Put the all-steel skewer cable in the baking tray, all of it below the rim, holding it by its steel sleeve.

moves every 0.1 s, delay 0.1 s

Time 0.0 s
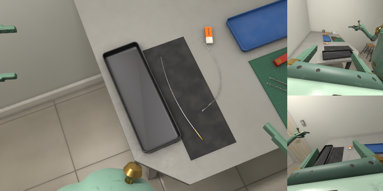C570 R570662298440507580580501560110e602694192 L417668336599508511510510401110e354687262

hold
L508501499499499501500
L521502497498496503494
L535504495497494506500
R500499499 L545506493496493507493
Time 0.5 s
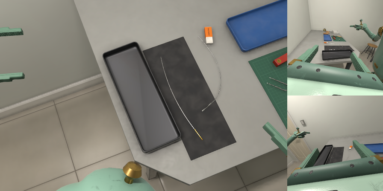C570 R570662298440507580580501560110e602694192 L422669336599510514513509401104e354687262

L550508493495492507500
L551510493495492507491
L551510492496492507500
L551510492496492507491
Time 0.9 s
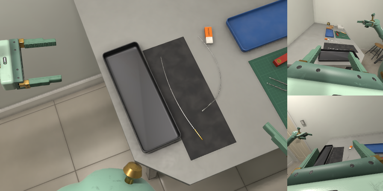C570 R570662298440507580580501560110e602694192 L445674333594524524524504403088e355687264

L551511492496493507500e517503527
L551513492496493507490e524508531
L551514492496493507500
L550513492496493506491
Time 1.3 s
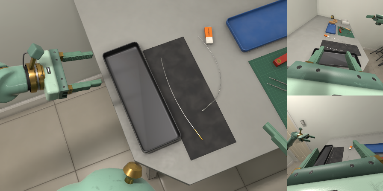C570 R570662298440507580580501560110e602694192 L467680330588536532534501406069e362688275

L550514493496493506500
L549516493496493507491
L549517493496493507500
L549518493496493506493
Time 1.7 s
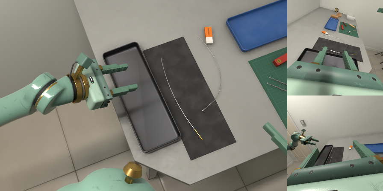C570 R570662298440507580580501560110e602694192 L489686327580546538543499410051e380693289

L548519493497494506500
L548519492497494506500e543479528
L548521491496495506496e534439539
L546523493496495506500e539419538
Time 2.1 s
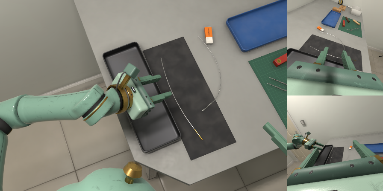C570 R570662298440507580580501560110e602694192 L510695324572555542551499414040e401691300

L543526495496494506500e550432525
L543527495496494506500e558460511
L543529495497494506500e559485501
L542531494497494506500e557501494
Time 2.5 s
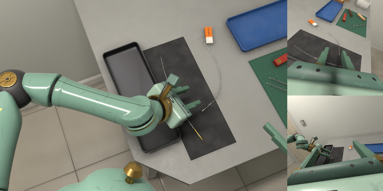C570 R570662298440507580580501560110e602694192 L530706322564562545559499419040e421666311

L536529495497495505497e547509490
L526524496498497503500e533510490
L514516497499498502500e520508493
L505507499
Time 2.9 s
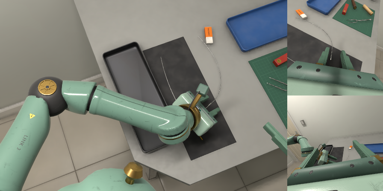C570 R570662298440507580580501560110e602693192 L543717320557568546563500422037e441668308

hold
hold
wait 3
L500501500500499500483
L499503502
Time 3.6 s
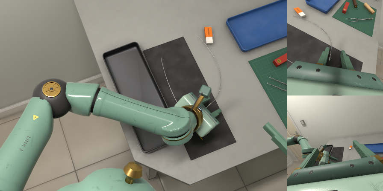C570 R570662298440507580580501560110e602694192 L544718320556568547564500423037e443669307

L498504503500499500500e501497500
L498504503500498500500e501494501
L498504503500498500500e502496500
L498504503500498500500e501498500
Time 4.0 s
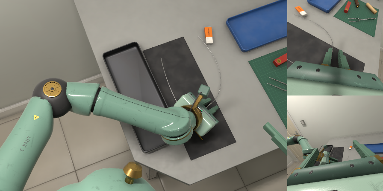C570 R570662298440507580580501560110e602694192 L544720321556568548565500424020e444668307

L498504503e502498500
L499505502500499500500e502498500
L499504502500499500500e502498500
L499504500e502499500
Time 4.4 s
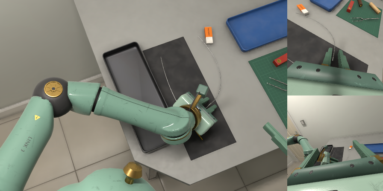C570 R570662298440507580580501560110e602694192 L543722323554568549567500426020e444667307

L499504500e501499500
L500504500e502499499
L500504499e502500499
L500504499e502500499
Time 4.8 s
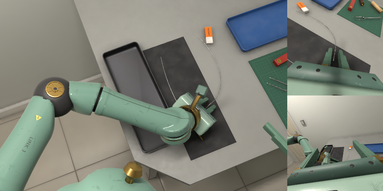C570 R570662298440507579580501560110e602694192 L543724323554568549568500426020e445667307

L499504500e502500500
L500500500e500501500
hold
hold
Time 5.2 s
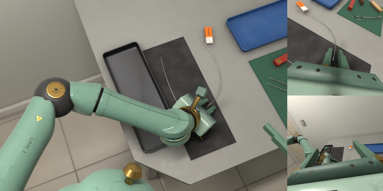C570 R570662298440507580580501560110e602694192 L543725323554568550568500426020e445667307

hold
hold
hold
L499500500500500500480
hold
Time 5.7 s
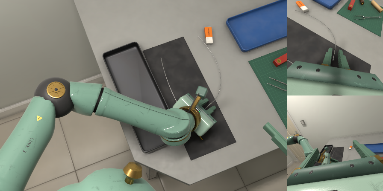C570 R570662298440507580580501560110e602694192 L543725323554568549568500426019e445667307

hold
hold
hold
hold
L500493500500499500500
